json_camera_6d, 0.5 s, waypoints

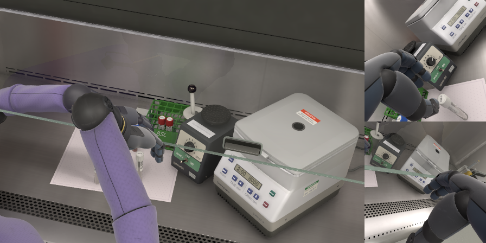R -96 83 1237, -6 78 63, 85 -29 44, 83, tips 17 -11 104, 26 92 107, 7 92 107. L -123 48 1560, 16 72 68, -92 35 -16, 31, tips 17 -20 105, 26 -67 106, 7 -67 106. Camera 1180, 6 -77 -63
{"right": {"position": [-0.096, 0.083, 1.237], "rotation": [-0.528, -0.559, 0.640, 0.847, -0.291, 0.444], "gripper": 0.083, "thumb": [0.017, -0.011, 0.104], "index": [0.026, 0.092, 0.107], "middle": [0.007, 0.092, 0.107]}, "left": {"position": [-0.123, 0.048, 1.560], "rotation": [0.353, 0.600, -0.718, -0.922, 0.353, -0.159], "gripper": 0.031, "thumb": [0.017, -0.020, 0.105], "index": [0.026, -0.067, 0.106], "middle": [0.007, -0.067, 0.106]}}

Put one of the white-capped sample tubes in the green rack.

{"right": {"position": [-0.096, 0.083, 1.237], "rotation": [-0.527, -0.559, 0.639, 0.847, -0.292, 0.443], "gripper": 0.083, "thumb": [0.017, -0.011, 0.104], "index": [0.026, 0.092, 0.107], "middle": [0.007, 0.092, 0.107]}, "left": {"position": [-0.113, 0.061, 1.579], "rotation": [0.312, 0.611, -0.727, -0.925, 0.370, -0.085], "gripper": 0.041, "thumb": [0.016, -0.012, 0.106], "index": [0.026, -0.068, 0.107], "middle": [0.007, -0.068, 0.107]}}
